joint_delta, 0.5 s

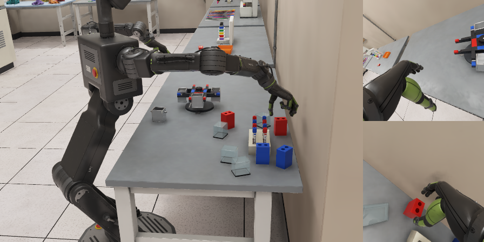R joints 103 61 -122 80 65 -51 68, 575 -477 948, -1 1 -100, 83 -56 -1, 69, tips 15 5 124, 24 89 126, 6 89 126, -10 40 66, -22 39 59. L joints 98 76 -91 132 64 -73 60, 422 274 1048, 0 0 -100, -100 0 0, 96, tips 15 12 123, 21 -106 124, 4 -106 125, -13 -107 122, -28 -104 102. Torso joints 452. Base. Camera -639 -1641 1606, 48 79 -38, 84 -54 -5

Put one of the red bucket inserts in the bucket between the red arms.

R466496500490479524526485t500508500i500493500m500491500r500500500l500500500 B500500500
